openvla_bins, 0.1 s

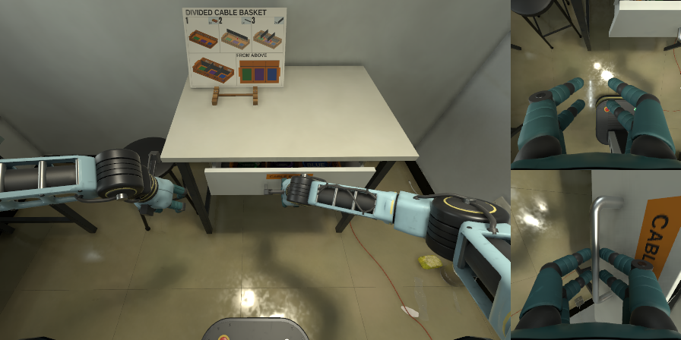R 117 80 789, 0 12 99, -1 -99 12, 7, tips 19 -12 129, 19 12 130, -19 12 130, -19 -11 129. L -223 84 577, 1 35 94, 100 0 -1, 32, tips 19 24 131, 19 -24 131, -19 -24 131, -19 24 131. Base. Head 0 52. Camera 1327, 0 -62 -79

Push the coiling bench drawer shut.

128 125 131 128 128 128 0 128 128 128 128 128 128 128 128 128 128 128 128 128 128 128 128 128 128 74 128 128 128 128 128 128 128 128 128 128 128 128 128 128 128 128 128
